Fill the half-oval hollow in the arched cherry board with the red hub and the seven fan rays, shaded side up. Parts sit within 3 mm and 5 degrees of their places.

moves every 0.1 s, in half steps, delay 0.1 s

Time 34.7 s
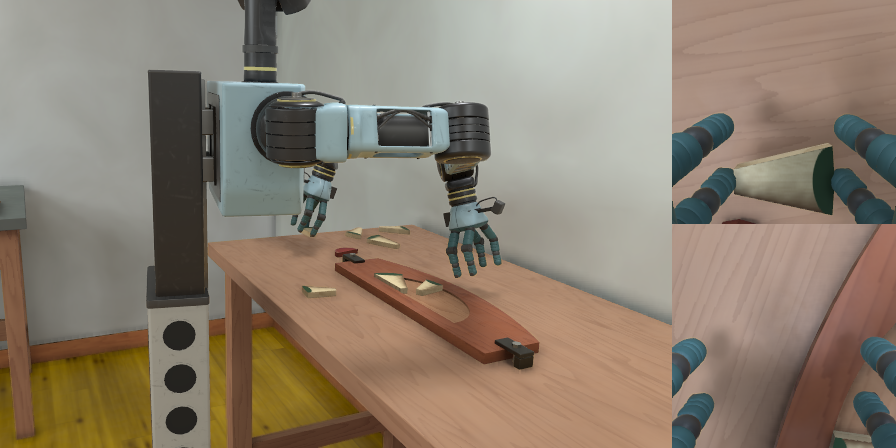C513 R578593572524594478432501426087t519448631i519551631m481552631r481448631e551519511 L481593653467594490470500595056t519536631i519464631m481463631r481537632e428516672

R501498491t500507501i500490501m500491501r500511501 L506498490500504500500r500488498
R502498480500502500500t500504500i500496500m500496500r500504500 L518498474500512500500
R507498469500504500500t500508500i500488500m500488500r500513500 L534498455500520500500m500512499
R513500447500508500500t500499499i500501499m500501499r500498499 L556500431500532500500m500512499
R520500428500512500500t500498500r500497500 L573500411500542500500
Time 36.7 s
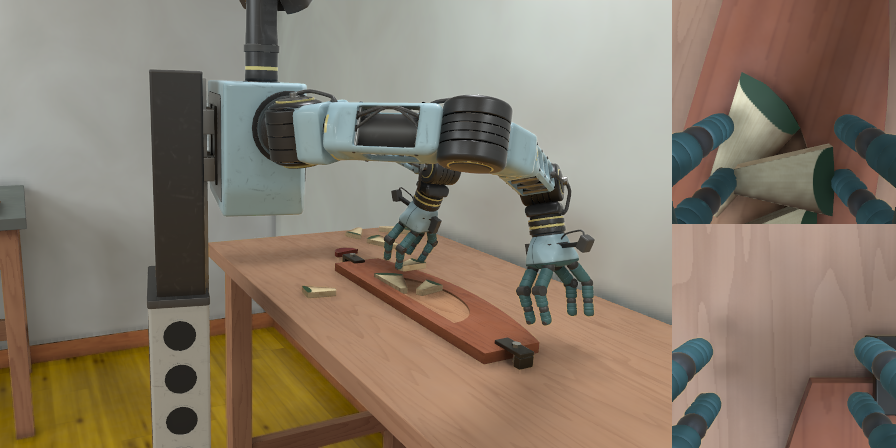C513 R599593500514595472410501457080t519452631i519548631m481548631r481452631e543516459 L545593582477593528579500562056t519536631i519464631m481464631r481537631e518529628

R514498446498510499500 L565516427498536496500m500513498
R506498466 L542516453498526496500
R503498483 L525514473
Lr500486499
hold
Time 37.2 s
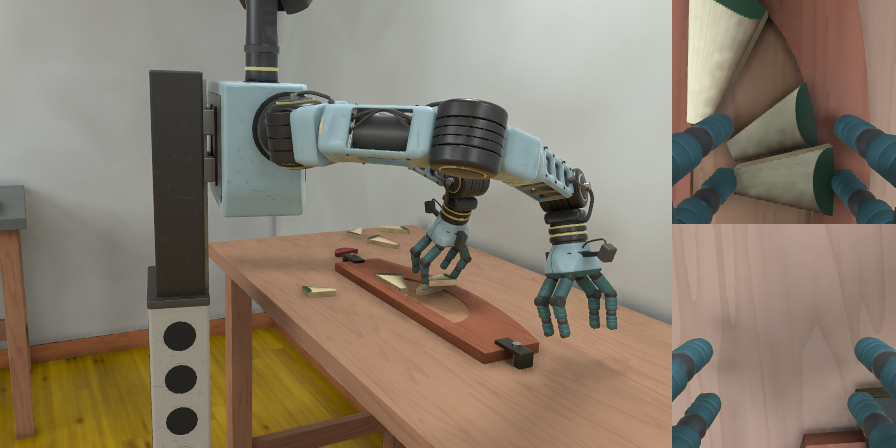C513 R601593490513595470407501462080t519452631i519548631m481548631r481452631e542516456 L555596570484593532590500544056t519536631i519464631m481464631r481537631e521530614

R497498501
Lm500514498
hold
Lr500485498
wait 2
R497496505 L497500505
hold
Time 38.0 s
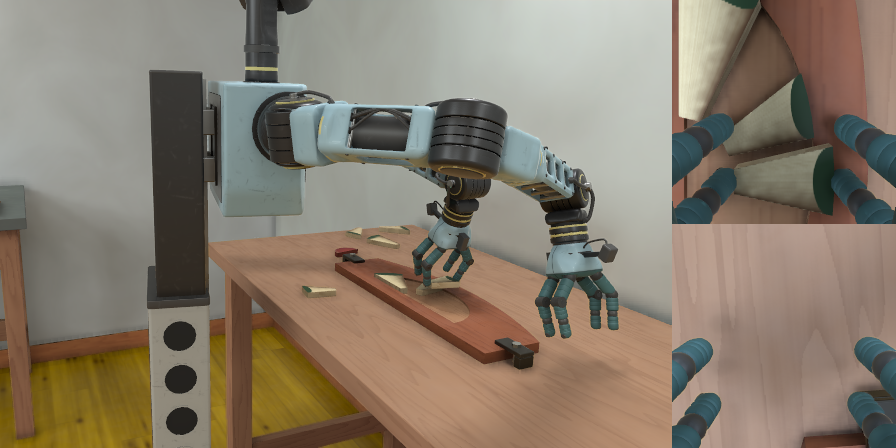C513 R602593490513595470407501462080t519452631i519548631m481548631r481452631e542516456 L556597569485594532590500544056t519536631i519464631m481464631r481537631e521530613

L497500505
hold
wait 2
L496506502500502500500r500484497
L495512501
L489516498
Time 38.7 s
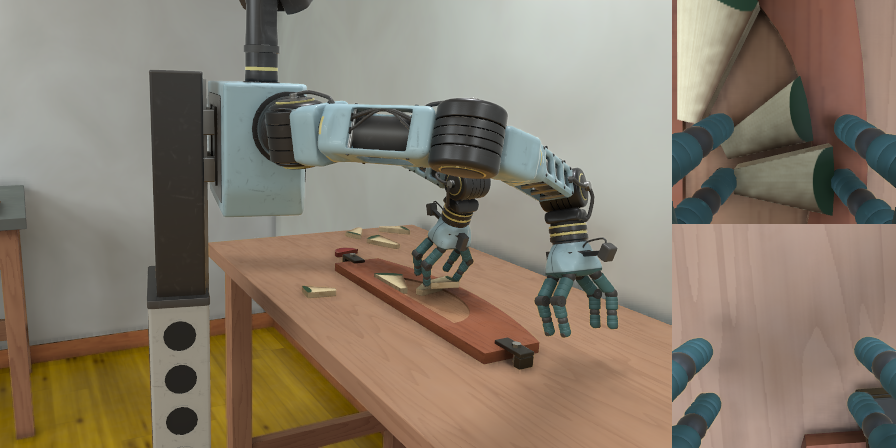C513 R602593490513595470407501462080t519452631i519548631m481548631r481452631e542516456 L556597570485594532590500543056t519536631i519464631m481464631r481537631e520530614

L486514496
L484510495
L484506495
L488506497
L491506499m500515497r500484498
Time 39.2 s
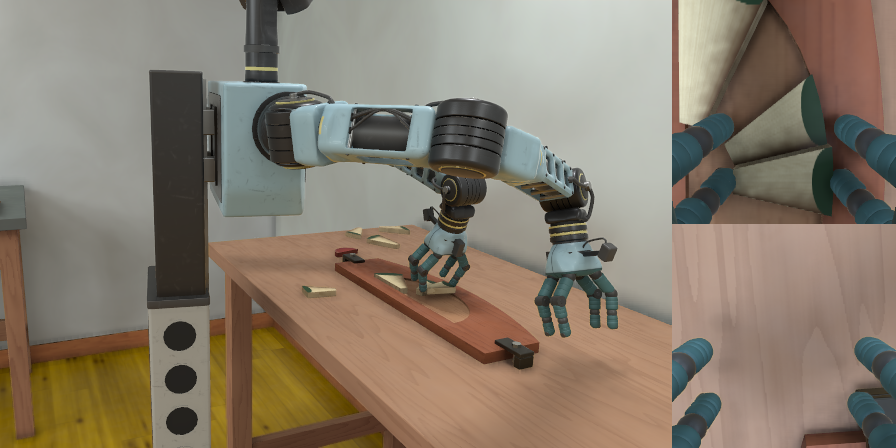C513 R602593490513595470407501462080t519452631i519548631m481548631r481452631e542516456 L554600569485594532590500543056t519536631i519464631m481463631r481536631e520532614

L497506501
L499504502
L501502503
hold
Lm500516498
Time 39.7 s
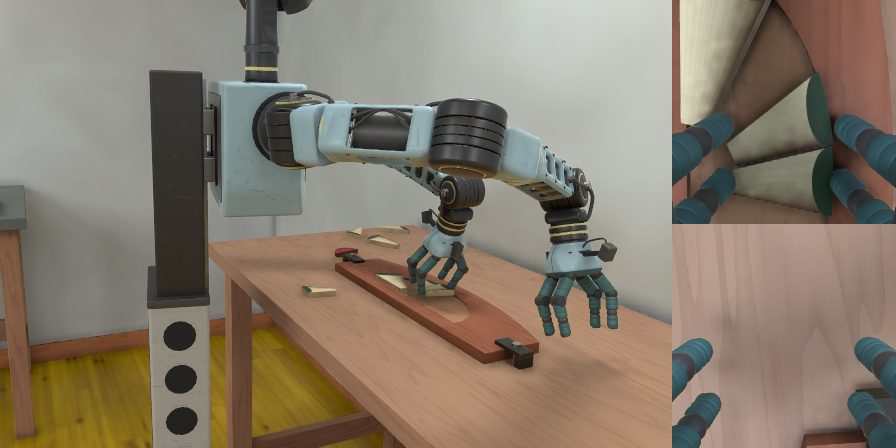C513 R602593490513595470407501462080t519452631i519548631m481548631r481452631e542516456 L554601569485594532590500543056t519536631i519464631m481463631r481536631e520532613

hold
hold
L499498502t500512500i500488500m500503501r500497501
Lt500521500i500480500m500492502r500509502
L501498503t500518500m500488502r500512502
L501496503m500486501r500515501
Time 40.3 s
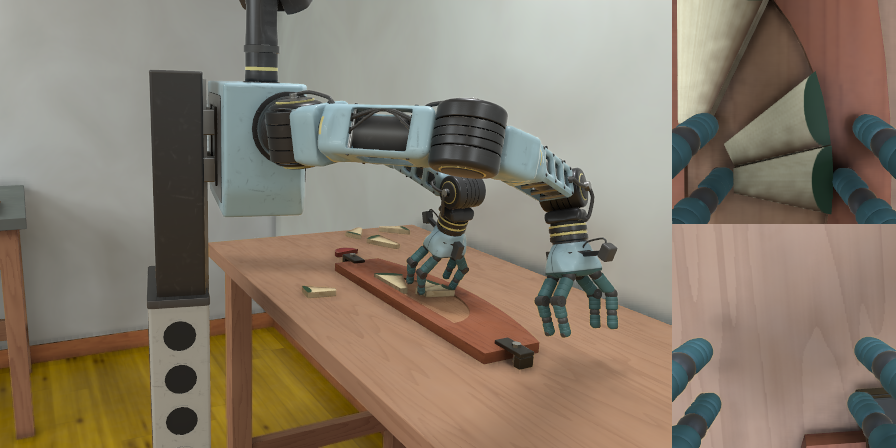C513 R602593490513595470407501462080t519452631i519548631m481548631r481452631e542516456 L554601569485594532590500543084t519551631i519451631m481459632r481540632e520532613

L501494503m500487499r500514500
L499488502i500498500r500510498
L497480501m500494498
L496472502500502500500m500497499
L494466510500504500500
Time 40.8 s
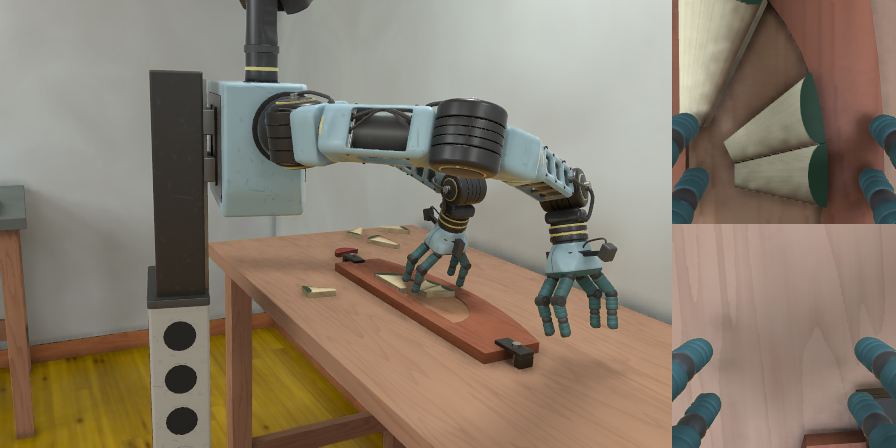C513 R602593490513595470407501462080t519452631i519548631m481548631r481452631e542516456 L555599569485594532590500543097t519556631i519444631m481444631r481556632e520531614

L493464524500510500500
L489468549500522500500
L484474577500534500500
L476482609500550500500
L470490634500560500500
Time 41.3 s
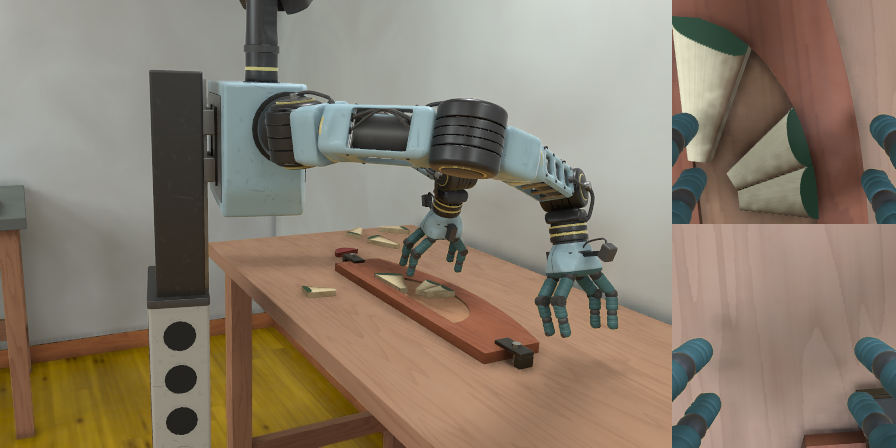C513 R602593490513595470407501462080t519452631i519548631m481548631r481452631e542516456 L553593580491594534596499527097t519556631i519444631m481444631r481557631e519526626

L466496650500568500500
L464498656500572500500
L462498659502574501500
L462498659502576501500
L463500658502576501500
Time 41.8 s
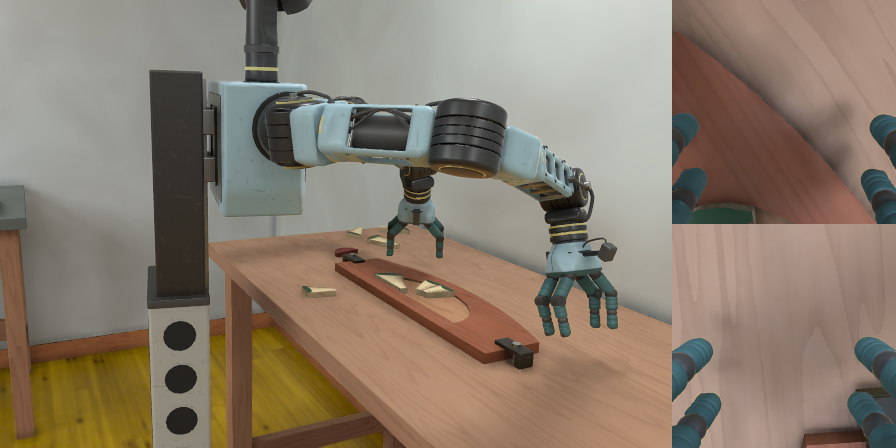C513 R602593490513595470407501462080t519452631i519548631m481548631r481452631e542516456 L547592608507594534598499482097t519556631i519444631m481444631r481557631e508521650

L461500657502576501500
L463500655502574501500
L463500655502574501500
L461498654502574501500
L461498654503576499500
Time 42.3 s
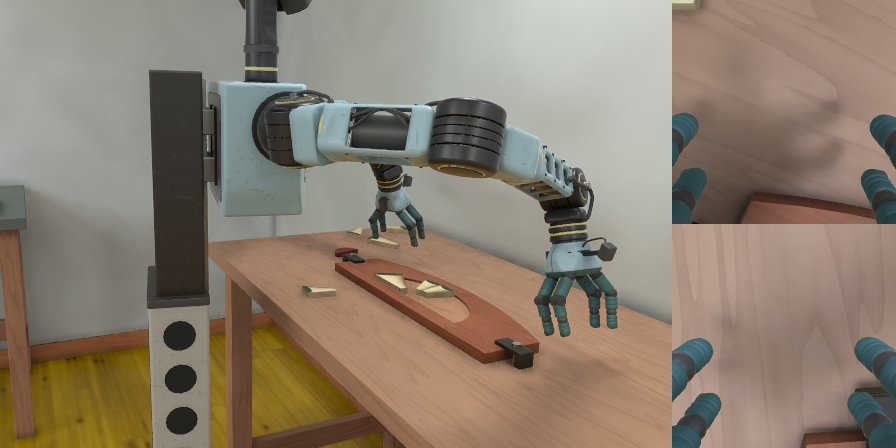C513 R601593491513595470407501462080t519452631i519548631m481548631r481452631e542516456 L541593639523594525576499435097t519556631i519444631m481444631r481557631e477518673

L461498654501576498500
L459500653503576499500
L459500653503574499500
R498500499 L459498653503574499500
L457500652503576499500
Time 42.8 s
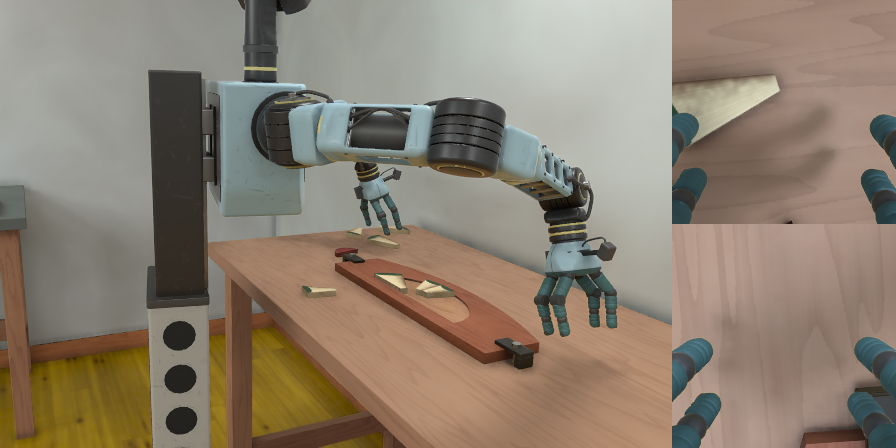C513 R601592491513595470407501462080t519452631i519548631m481548631r481452631e542516456 L533593673532594509528499404097t519556631i519444631m481444631r481557631e441521676

L458500650501576498500
L458508647502574497500
L460512639504570498500
L465518619504560498500
L471520595503550499500
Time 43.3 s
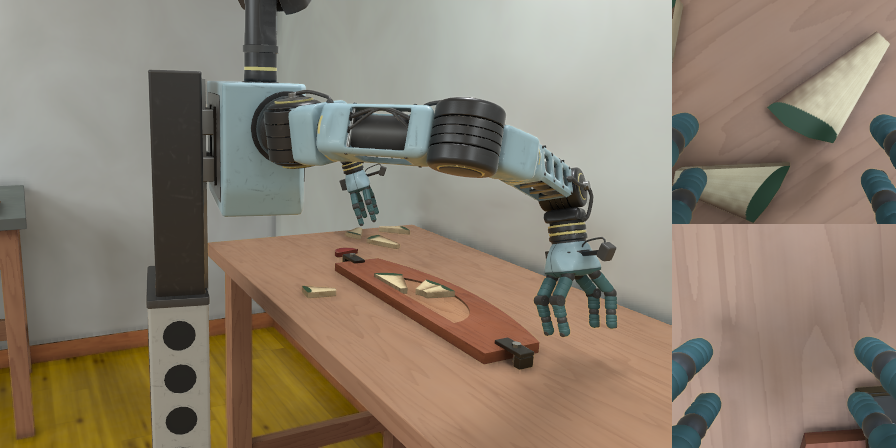C513 R601593491513594470407501462080t519452631i519548631m481548631r481452631e542516456 L525595699534594493482499402097t519556631i519444631m481444631r481557631e438521675

L481518563503534499500
L488514535503520499500
L493508515
hold
hold
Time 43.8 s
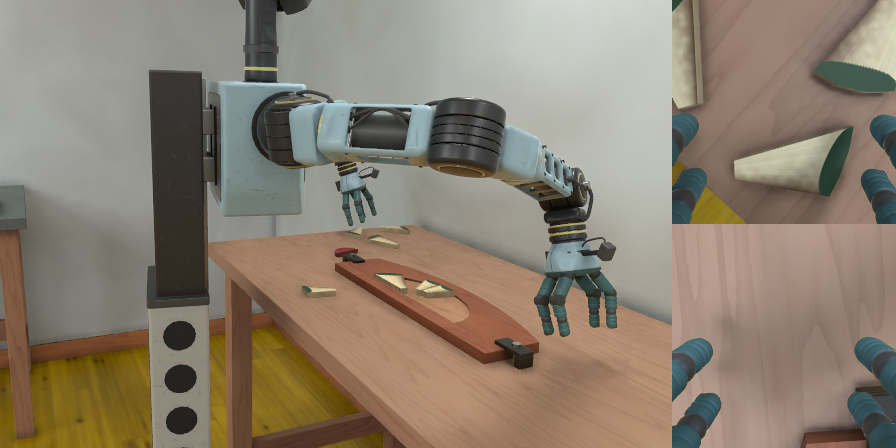C513 R601593491513594470407501462080t519452631i519548631m481548631r481452631e542516456 L522598710532594487463500407097t519556631i519444631m481444631r481557631e444521676

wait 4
L500498496
hold
hold
L498498496
hold
hold
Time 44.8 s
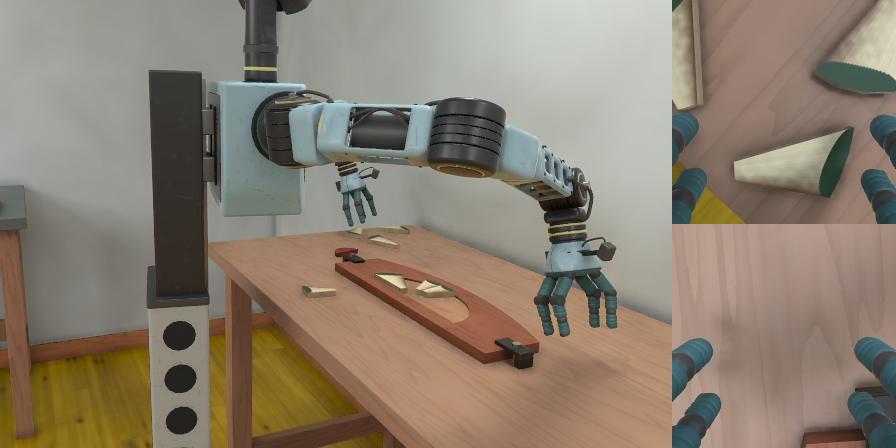C513 R601593491513594470407501462080t519452631i519548631m481548631r481452631e542516456 L522598710532594487463500407097t519556631i519444631m481444631r481557631e444521676

hold
L498510496
L496522495500502500500
L494532494
L494536494
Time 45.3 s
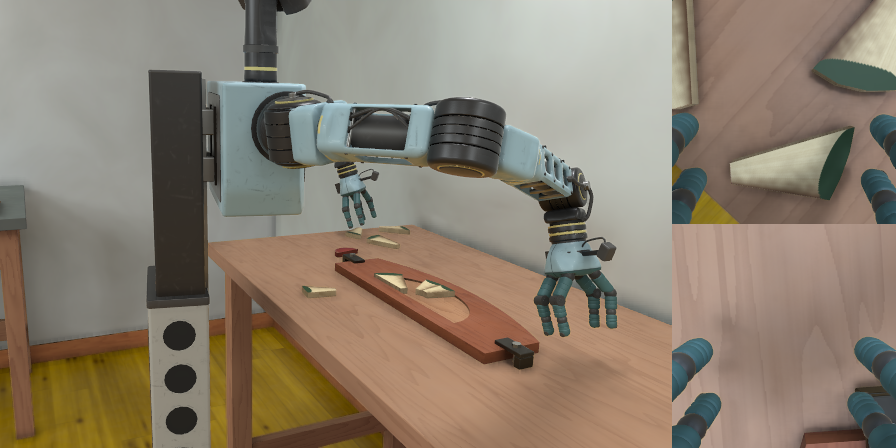C513 R601593491513594470407501462080t519452631i519548631m481548631r481452631e542516456 L522600709532594487463500407097t519556631i519444631m481444631r481557631e444522676

L496532495
L498524496
L498514499
hold
hold
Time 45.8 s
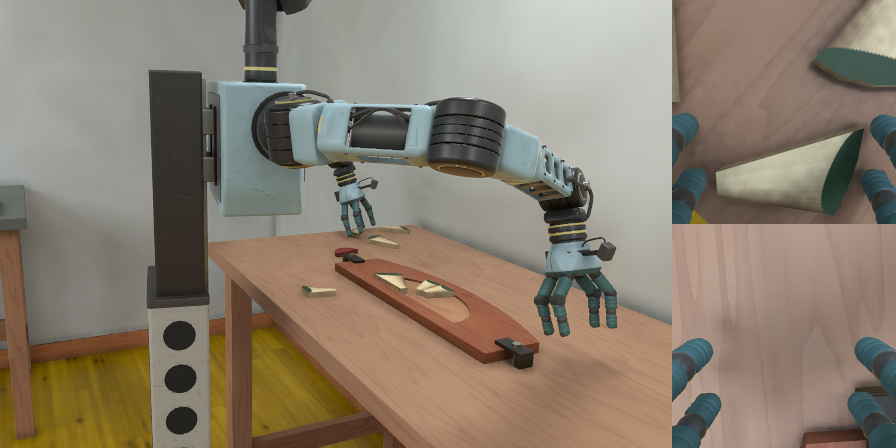C513 R601593491513594470407501462080t519452631i519548631m481548631r481452631e542516456 L522606709532594487463500407097t519556631i519444631m481444631r481557631e446522677

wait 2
R497500501 L499496497t500495500i500505500m500505500r500495500
R495500501 L499496497502498501500
R487500506 Lt500495500i500505500m500505500
R478498513500502500500 Lt500495500i500505500m500505500r500496500
R463498522 Li500505500m500505500r500495500
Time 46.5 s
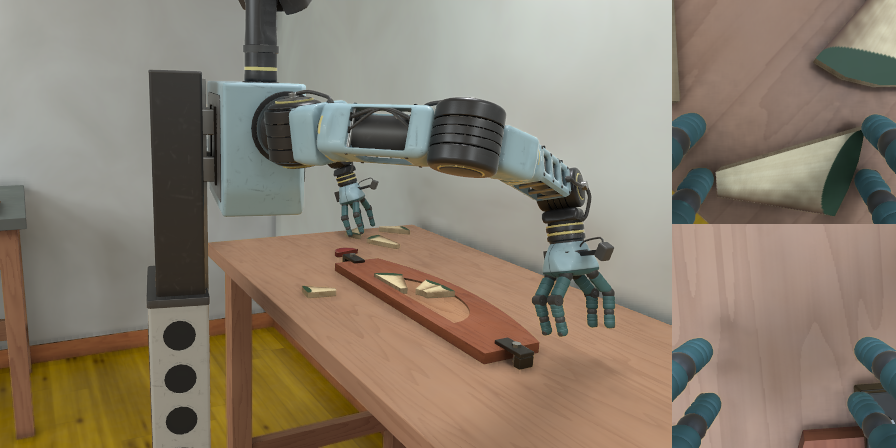C513 R600593492513594470407501462080t519452631i519548631m481548631r481452631e542516456 L522606709532594488463500407085t519550631i519449631m481449631r481552631e446522677

R449498534500504500500 Lt500499500i500502500m500502500r500499500
R433500546500504500500 L499492497t500495501i500508501m500508501r500492501
R422500556500506500500 L499482497t500490501i500514501m500515501r500485501
R412500561 L499468497t500490500i500515500m500516500r500484500
R408500564501506503500 L498458496t500503499i500496499m500499499r500499499
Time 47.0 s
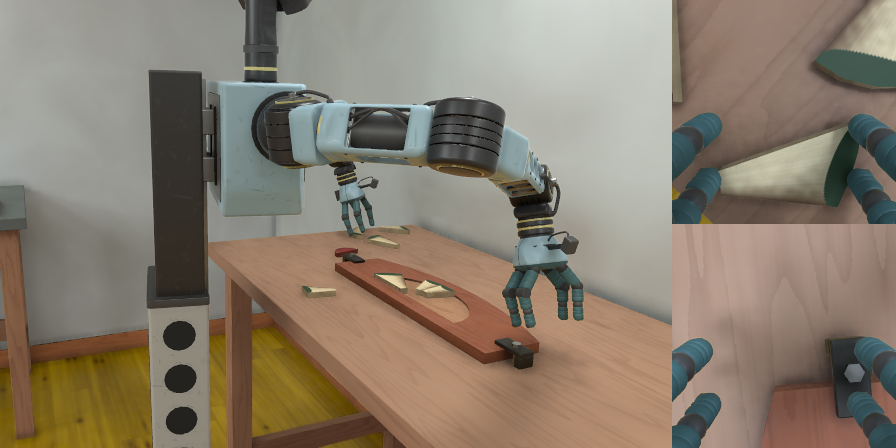C513 R589593500513594469406501465080t519452631i519548631m481548631r481452631e541516456 L522604709532594488463500407066t519542632i519460632m481455632r481547632e446522676

R405500564501506503500e515496525 L499452490500494500500
R404500566499506502500 L502448480500488500500
R404500566499506502500 L508452460500472500500m500496500r500504500
R404500566499506502500 L514460438500454500500
R404500566502506501500 L520472409500434500500
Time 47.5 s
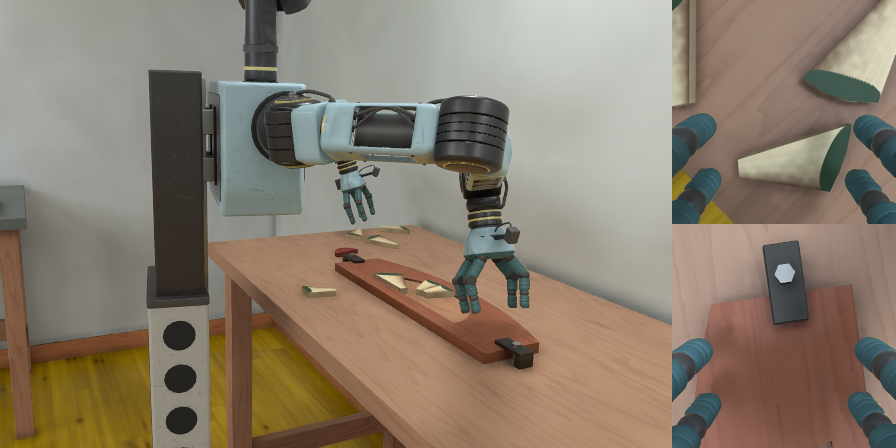C513 R570592514511594468405501468080t519452631i519548631m481548631r481452631e544516460 L523595705532594491472500404077t519547631i519454631m481453631r481547631e441521676

R404500566502506501500 L525484389498418499500
R404500566502506501500 L527492374498406499500
R404500566501506503500 L529496368499400497500
R404500566499506502500e526506577 L528496365499398497500
R403500568499506502500e525506583 L526498364499398497500
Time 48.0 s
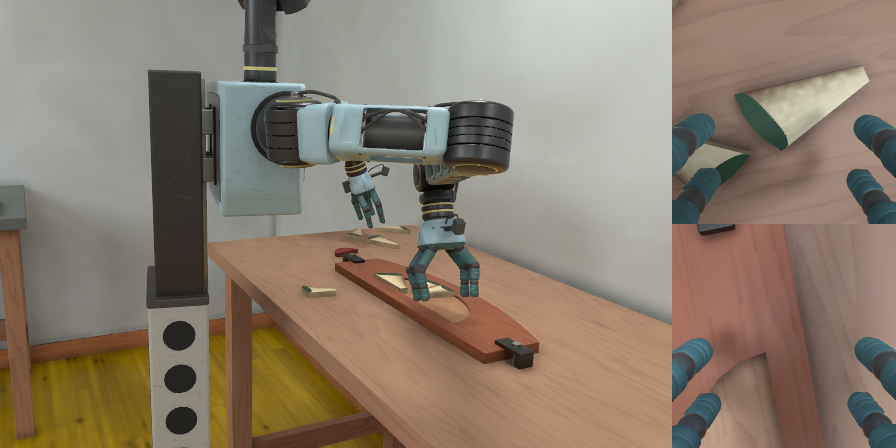C513 R551592528510594468404501472080t519452631i519548631m481548631r481452631e549517471 L528593683531594511531501405078t519547631i519453631m481452631r481548631e436521675

R404500566500506500500 L524498363499396497500
R404500566502506501500 L522498364499396497500e625502510
R404500566502506501500 L521498361499396497500e648500498
R404500566501506503500 L521498361501396498500e664498484
R404500566501506503500 L518498359500396500500
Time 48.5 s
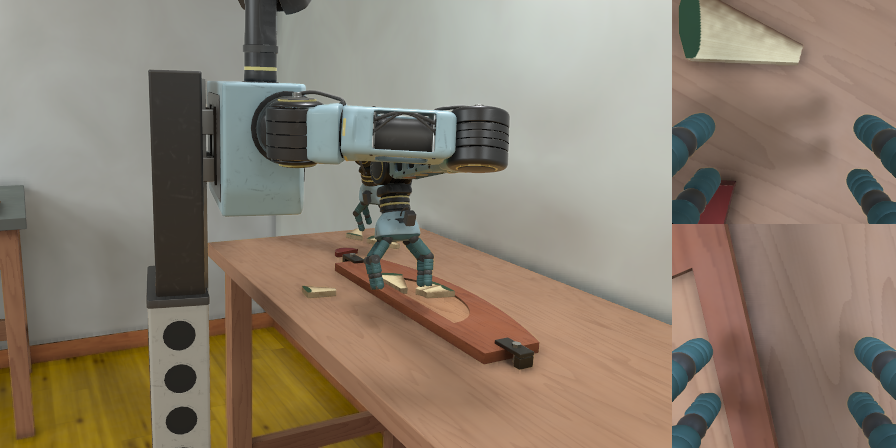C513 R532593542509594467403501476080t519452631i519548631m481548631r481452631e553520489 L532593656517594529586500449078t519547631i519453631m481452631r481548631e455521677

R405500569501506503500 L518498359500398500500
R403502568502506501500 L517498356500398500500
R403504568502506501500 L516498353500398500500
R404508566502506501500 L517498349500398500500
R409510562 L517500349500398500500
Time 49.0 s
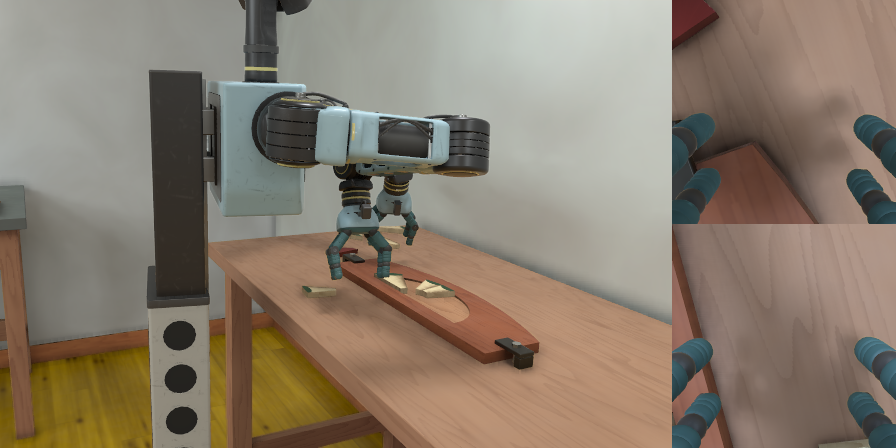C513 R511593557507594466402500481080t519452631i519548631m481548631r481452631e550526515 L536593625491594534597500525078t519547631i519453631m481452631r481548631e493525664

R418514558502504501500 L518500347498398499500e597530405
R428516550502504501500 L519502348498398499500e585526402
R444518539502504501500 L520506351498400499500e570528404
R457516528 L521510356498404499500
R474514517502502501500 L517516375498418499500
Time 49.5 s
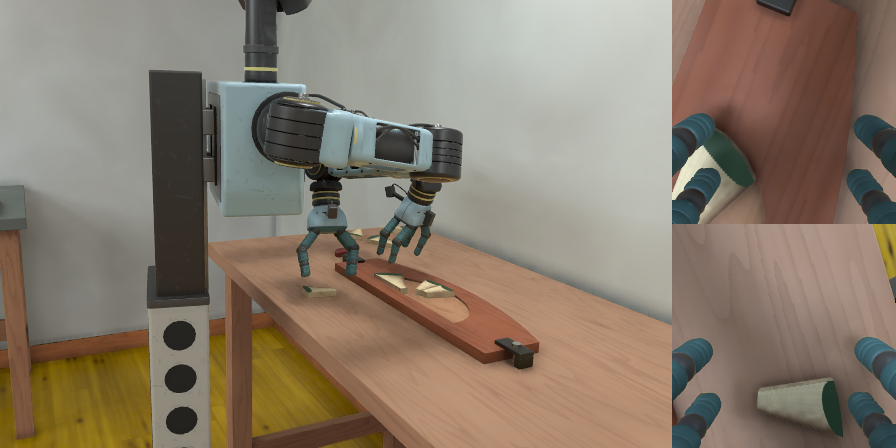C513 R498596566506594466401500483080t519452631i519548631m481548631r481452631e544530528 L539593598473594522563500578078t519547631i519453631m481452631r481548631e508530648

R485510510 L514518399498434499500
L510518433498454499500
L505514461498472499500
R498500499500500500500
R498500499 L500504493
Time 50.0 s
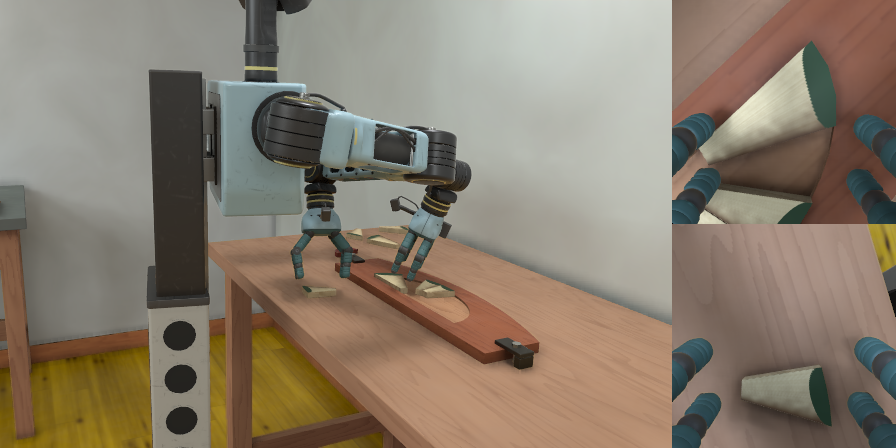C513 R495598568505594466401500484080t519452631i519548631m481548631r481452631e542531531 L542597581467594510529500596078t519547631i519453631m481452631r481548631e514535635

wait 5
R499500497
hold
R500502496
hold
R499500497
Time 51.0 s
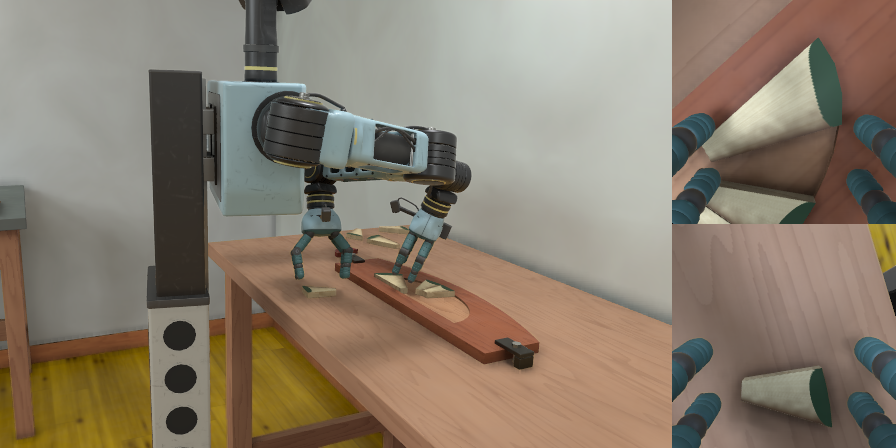C513 R495598568505594466401500484080t519452631i519548631m481548631r481452631e542531531 L542597581467594510528500596078t519547631i519453631m481452631r481548631e514535635

hold
hold
R497510501 L508500495504500509500
R496522502 L512500491506500518500
R496534502 L512506491506500518500
R497538501 L507512492
